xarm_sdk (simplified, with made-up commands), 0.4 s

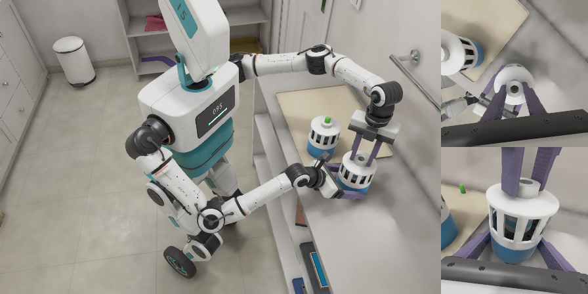R 587 181 24, 52 70 -50, 80 -60 0, 107. L 586 181 149, 0 0 -100, 100 6 0, 42. Base. Camera 685 -629 964, -45 53 -72, 79 60 -5
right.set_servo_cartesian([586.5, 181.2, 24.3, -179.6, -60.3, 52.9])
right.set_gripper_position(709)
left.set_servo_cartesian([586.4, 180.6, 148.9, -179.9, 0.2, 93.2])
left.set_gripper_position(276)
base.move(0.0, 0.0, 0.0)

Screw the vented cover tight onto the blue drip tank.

right.set_servo_cartesian([587.0, 181.3, 23.4, -179.8, -60.1, 53.0])
right.set_gripper_position(651)
left.set_servo_cartesian([586.8, 181.4, 148.0, -179.9, 0.2, 60.4])
left.set_gripper_position(230)
